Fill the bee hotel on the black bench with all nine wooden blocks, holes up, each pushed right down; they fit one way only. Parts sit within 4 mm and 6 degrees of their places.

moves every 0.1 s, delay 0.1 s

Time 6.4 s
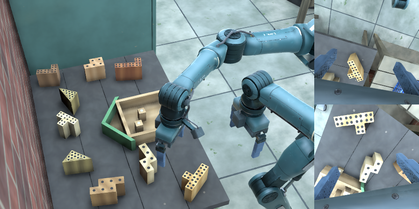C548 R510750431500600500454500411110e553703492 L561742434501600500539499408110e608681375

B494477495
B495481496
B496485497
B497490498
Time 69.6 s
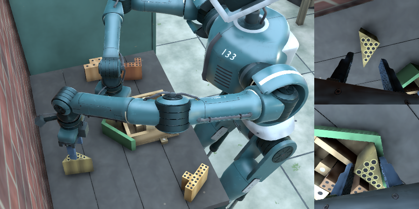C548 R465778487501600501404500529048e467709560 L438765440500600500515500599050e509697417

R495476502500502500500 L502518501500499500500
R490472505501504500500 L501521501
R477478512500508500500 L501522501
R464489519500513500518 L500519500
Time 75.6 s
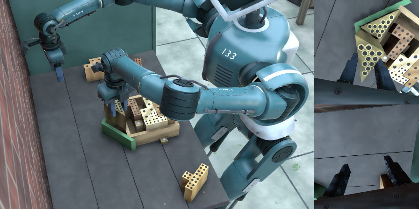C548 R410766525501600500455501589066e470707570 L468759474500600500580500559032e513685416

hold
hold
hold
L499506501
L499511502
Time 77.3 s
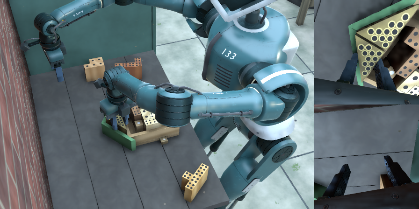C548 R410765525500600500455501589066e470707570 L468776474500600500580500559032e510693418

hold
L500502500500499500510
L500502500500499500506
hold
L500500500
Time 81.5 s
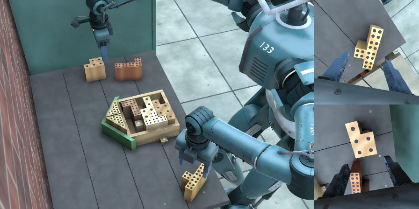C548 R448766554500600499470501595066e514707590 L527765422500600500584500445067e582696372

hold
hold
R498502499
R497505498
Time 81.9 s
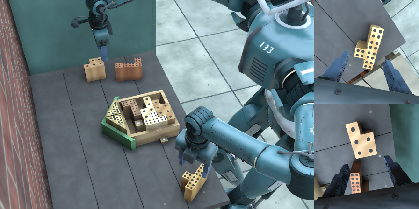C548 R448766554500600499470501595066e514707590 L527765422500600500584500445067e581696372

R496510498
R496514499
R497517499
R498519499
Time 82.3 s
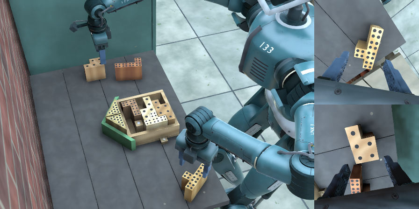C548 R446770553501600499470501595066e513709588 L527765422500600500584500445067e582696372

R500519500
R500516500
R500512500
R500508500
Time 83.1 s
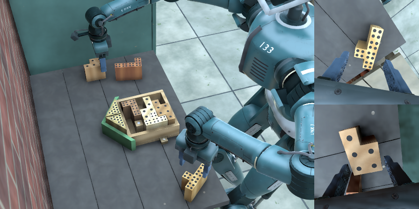C548 R446779553501600499470501595066e512713586 L527765422500600500584500445067e582696372

R500500500500500500460
R500500500500500500460
R500500500500500500490
R500500500500500500490
R500500500500500500490
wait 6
R499500501
hold
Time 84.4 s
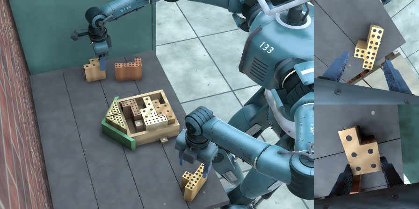C548 R446779553501600499470501595050e512713586 L527765422500600500584500445067e582696372

hold
hold
R500492500
R500482500
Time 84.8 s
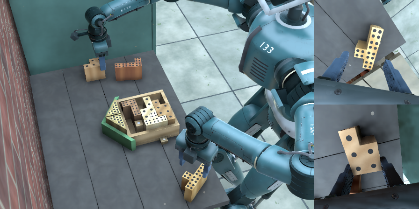C548 R446779553501600499470501595050e512713586 L527765422500600500584500445067e582696372

R500466499
R500454499
R501453498500499500500
R505461496500495500500
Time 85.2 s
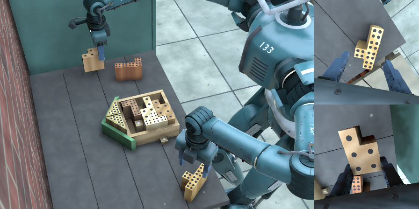C548 R446764553500600499470501595050e513708587 L527765422500600500584500445067e582696372

R513476488500486500500
R522489479500477500500
R532497468500467500500
R540499461500460500500
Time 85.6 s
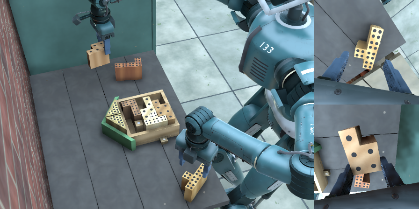C548 R453755547500600500447500585050e514703589 L527765422500600500584500445067e582696372

R546499458500456500500
R550499458500455500500e501495501
R552499458500455500500
R554500458500456499500
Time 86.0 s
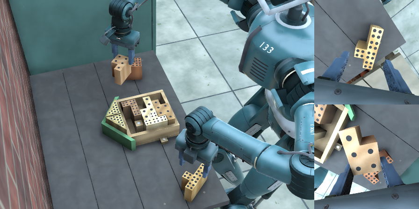C548 R470755531500600500410499543050e515701592 L527765422500600500584500445067e582696372

R553501462500459499500
R548501467499463499500
R536501476499473499500
R523501485500483499500
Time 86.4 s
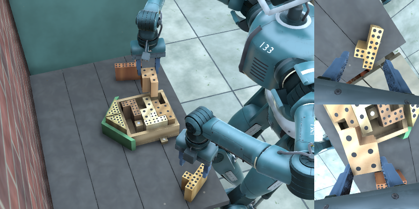C548 R494755515500600500402500478050e514701588 L527765422500600500584500445067e582696372

R511501493500492500500
hold
hold
R500500500
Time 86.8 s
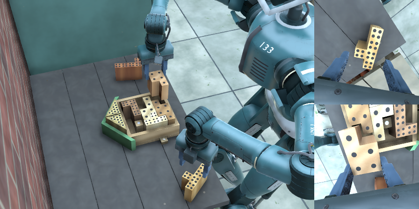C548 R499755512499600500405500468050e513701586 L527765422500600500584500445067e582696372

R500501500500500499500
R499503501499499499500
R498506502499499499500
R499508502
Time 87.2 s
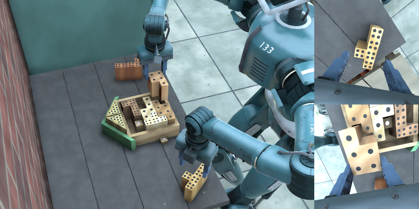C548 R498756512501600499406500467050e513702586 L527765422500600500584500445067e582696372

R499508501
R499506500
R499505500
R500505500
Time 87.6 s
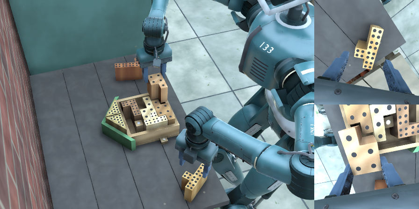C548 R498759513501600499406501467050e513703587 L527765422500600500584500445067e582696372

R501504500
R501502500
R500501500
hold
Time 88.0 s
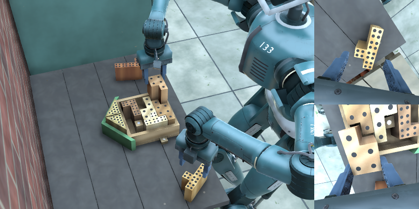C548 R498761513501600499406501467050e513704587 L527765422500600500584500445067e582696372

hold
R499502498500499500500
R498504497
R498506498
R499508499
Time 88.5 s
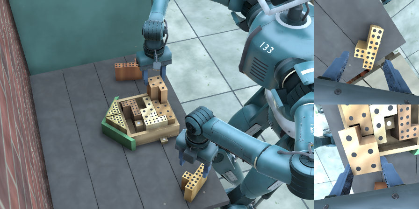C548 R498762512501600499406501466050e513705586 L527765422500600500584500445067e582696372

R500510499
R501511499
R501514500e500504501
R501518501e500506501
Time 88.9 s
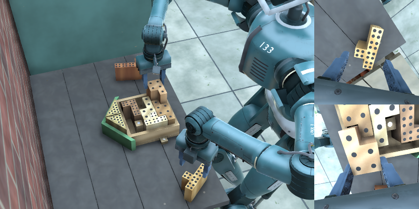C548 R498766512501600499406501466050e512707586 L527765422500600500584500445067e582696372

R500519501e500506501
R500517500500501500500
R500513500
R501511501500500500500
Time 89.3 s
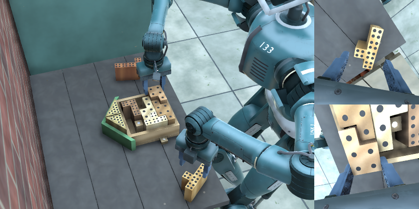C548 R498774512501600499406501467050e512709585 L527765422500600500584500445067e582696372

R500508500
R500506500
hold
hold
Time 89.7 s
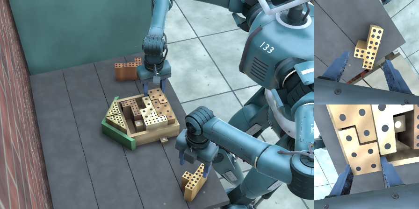C548 R498777512501600499406501467050e512711585 L527765422500600500584500445067e582696372

R500506501500500500510
R500506501500500500506
hold
hold
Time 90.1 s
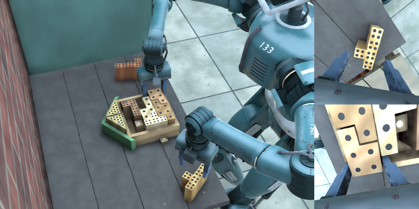C548 R498778512501600500406501467057e512712585 L527765422500600500584500445067e582696372

hold
hold
R500493500 L499505499
R500486500 L498512497500499500500
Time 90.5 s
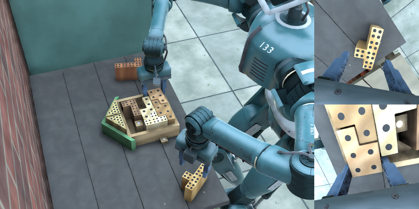C548 R498778512501600499406501467056e512711585 L527765422500600500584500445067e582696372

R498476501500498500500 L497518497
R495471505500494500500 L498522498500499500500
R489477513500485500500 L499522499
R482487523500475500485 L500519499
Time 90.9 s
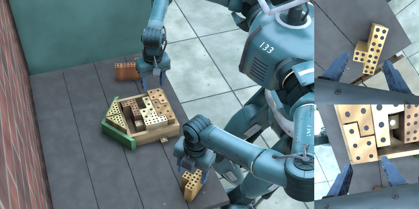C548 R497769513501600499407501463056e513707586 L526772421500600500584500446067e580698372

R475494534500464500500 L500514500
R472498542500457501500 L500509500500500500460
R472500546501453501500 L500505500500500500460
R474501546501452501500 L500502500500500500460
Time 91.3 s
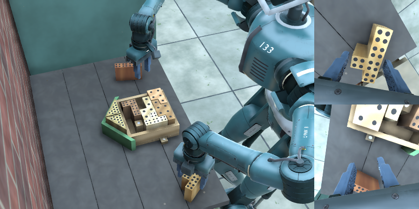C548 R486765529501600499442500418041e517707595 L526779420501600500584499446061e578700372

R479501543501456500500 L500500500500500500460
R484500538501462500500 L500500500500500500490
R489500527501472500500 L500500500500500500490
R493500516501483500500e505497506 L500500500500500500490
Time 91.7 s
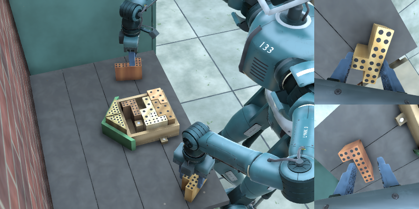C548 R477765546500600500499500400041e523708604 L526779420500600500584499446050e578700372

R497500507500492500500
hold
R500500500
hold
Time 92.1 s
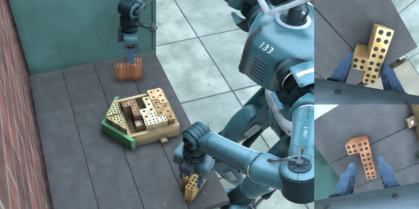C548 R476766549500600500510500400041e524708606 L526779420500600500584499446050e578700372

hold
L500492500
L500482500
L500468500
L499457500
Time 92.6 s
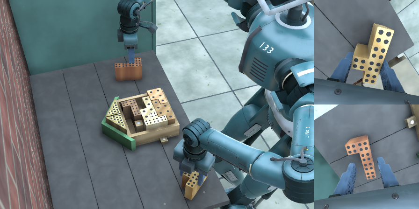C548 R476766548500600500510500400041e524708606 L526775420500600500584500446050e579700372

L498455501500498500500
L495461505500495500500
L485476515500486500500
L475489526500476500500e465480519
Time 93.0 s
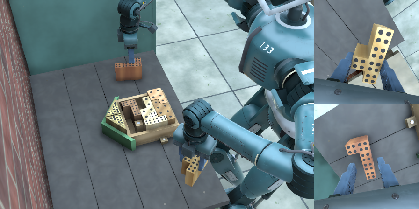C548 R476766548500600500510500400041e524708606 L524756422500600500587500451050e582695372

L466497540500464499500e451478529
L461499551500456500500e444480539
L462500558500452500500e445483546
L464500561500450501500e450486551
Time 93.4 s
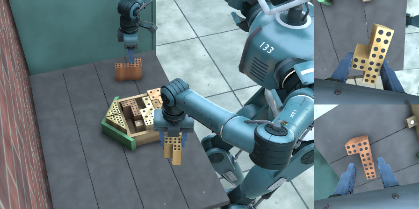C548 R476766548500600500510500400041e524707606 L509755440501600499600499505050e562686384

L468500561500450501500e457489553
L471500561501450501500e463491556
L474499559501450501500e470493556
L476500558500450500500e475496557
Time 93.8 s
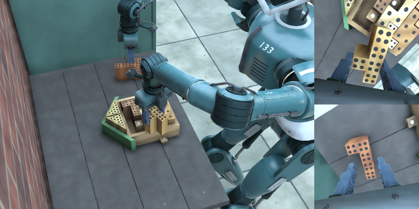C548 R476766548500600500510500400041e524708606 L496754467500600500570500571050e543681407

L478500556500450500500e479499558
L480500554500451501500e485500556
L482500549500454501500e490503552
L485500543501459501500e493505546
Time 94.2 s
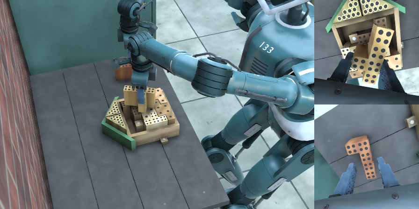C548 R476766548500600500510500400041e524707606 L487754491501600499505501600050e533680431

L489501530501470501500
L493501517500482501500
L497501507500491500500
hold
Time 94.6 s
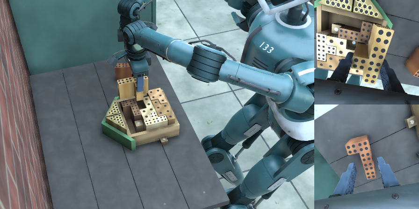C548 R476766548500600500510500400041e524707606 L483755502500600500467500594050e531683447

L500500500
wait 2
L500502501
L500504501
L500505501
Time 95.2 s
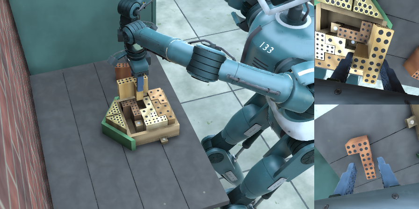C548 R476766548500600500510500400041e524708606 L483755503500600500466500594050e531683447

L500505501500500501500
L500504500
L500504500
L500505500
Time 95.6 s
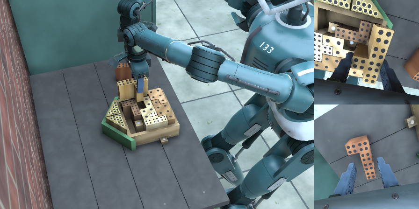C548 R476766548500600500510500400041e524708606 L483758503500600500466500594050e531684448

L501505500
L501503500
hold
hold
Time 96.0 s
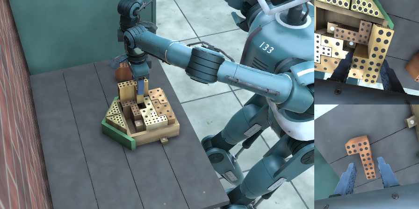C548 R476766548500600500510500400041e524708606 L483760503500600500466500594050e530685448

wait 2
L500505499500501500500
L500511497500502500500
L500513497
L500512499
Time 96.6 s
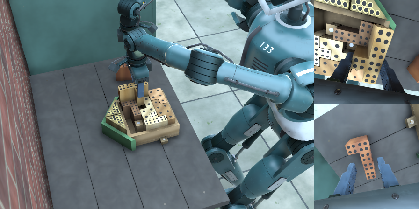C548 R476766548500600500510500400041e524708606 L483763502500600500467500595050e530686447

L501514500
L501518501
L500518501
L500516500
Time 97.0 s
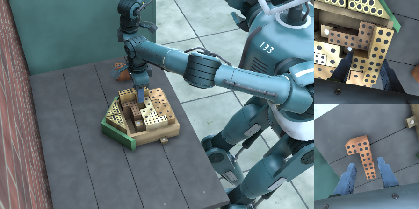C548 R476766548500600500510500400041e524708606 L483769502500600500468500595050e529689448

L500513500
L500511500
L500508500
L500506500
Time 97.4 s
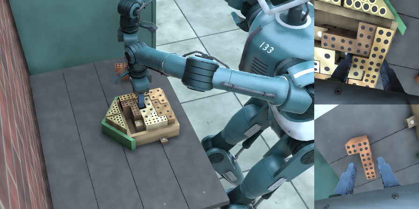C548 R476766548500600500510500400041e524708606 L483775502500600500468500595050e528693448

hold
hold
hold
L500502500500500500510
L500502500500500500506
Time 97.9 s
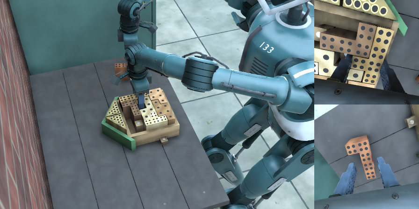C548 R476766548500600500510500400041e524708606 L483776502500600500467500595050e528693448

hold
hold
hold
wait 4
L499500500
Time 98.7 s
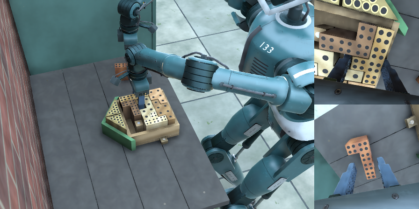C548 R476766548500600500510500400041e524708606 L483776502500600500468500595056e528694448

hold
hold
hold
R500505501 L500492501
R499511501500499500500 L501483500
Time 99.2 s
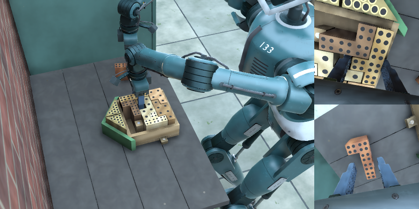C548 R476766548500600500510500400041e524708606 L483776502500600500467500595056e528694448

R499518501 L504475495
R500522500 L510473489500502499500
R500522500 L520481478500504499500
R500519500 L531492467500506500500
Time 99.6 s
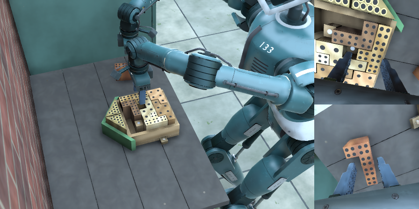C548 R476773549501600500510500401041e524710606 L485767500500600500469500595056e529687445

R500514500 L539498458501507500500e516474454
R500509500501500501460 L544499454501508499500
R500504500 L547499452500509499500
R500501500500500500500 L548500451500509499500
